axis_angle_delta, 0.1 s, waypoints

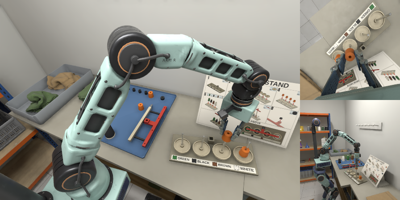R 348 -449 181, -1 0 -100, 44 90 0, 31. Base. Camera -94 -318 757, 67 29 -68, 29 -95 -11

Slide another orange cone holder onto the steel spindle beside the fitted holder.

position: 0.0 0.0 -0.8; rotation: 0.07 -0.25 -0.97 0.7; gripper: 2.6
base: 0.0 0.0 0.0
